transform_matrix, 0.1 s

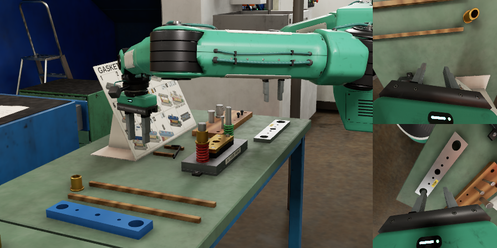R 444 -377 122, 0 0 -100, 71 71 0, 44. L 644 236 125, 0 0 -100, 97 -26 0, 46. Base. Camera -46 1349 513, 42 -87 -26, -90 -43 -3
right matrix: -0.707 0.708 -0.001 0.444 0.708 0.707 0.003 -0.377 0.003 0.001 -1.000 0.122; gripper: 0.044
left matrix: 0.262 0.965 0.001 0.644 0.965 -0.262 -0.002 0.236 -0.001 0.001 -1.000 0.125; gripper: 0.046
base: 0.000 0.000 0.000

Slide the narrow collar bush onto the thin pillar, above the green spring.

right matrix: -0.707 0.707 0.000 0.444 0.707 0.707 0.002 -0.377 0.002 0.001 -1.000 0.122
left matrix: 0.261 0.965 0.006 0.680 0.965 -0.261 0.001 0.271 0.003 0.005 -1.000 0.109
